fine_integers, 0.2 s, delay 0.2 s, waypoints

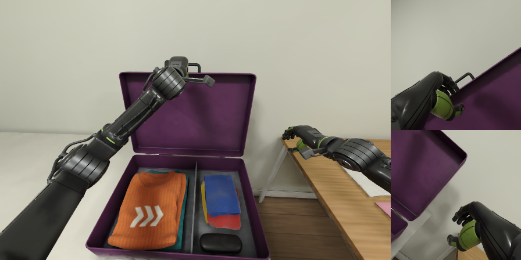R 554 -374 306, 47 3 -88, 88 8 47, 34, tips 15 22 125, 21 71 125, 4 71 125, -12 72 122, -27 73 109. L 687 41 523, 75 -3 -67, -67 2 -75, 31, tips 15 -25 124, 21 -70 125, 4 -72 125, -13 -72 121, -27 -74 109. Base. Head 0 36. Camera 111 -2 697, 81 0 -59, 0 -100 0
55370,-37353,30622,18680,20282,4942,3389,1493,2233,12453,2103,7127,12535,419,7119,12504,-1245,7175,12176,-2714,7349,10888,68693,4138,52324,-16957,17578,-7876,3123,1530,-2465,12404,2111,-6980,12514,400,-7196,12512,-1269,-7212,12140,-2747,-7403,10916,0,0,0,12,6296

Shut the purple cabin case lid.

55364,-37356,30601,18670,20283,4927,3484,1476,2216,12453,2099,7121,12537,422,7113,12507,-1204,7223,12198,-2706,7356,10885,72047,3697,54415,-16826,17438,-8062,3364,1513,-2211,12446,2116,-7130,12566,396,-7252,12577,-1272,-7203,12143,-2744,-7385,10916,-6,27,2,11,6314
